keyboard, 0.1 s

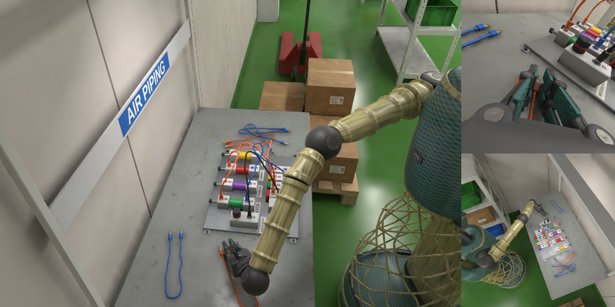R -48 1057 732, -35 45 82, 92 0 39, 13. Base. Camera 1078, -3 64 77, 100 4 0

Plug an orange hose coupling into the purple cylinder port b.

> r6 w1 k1 x13
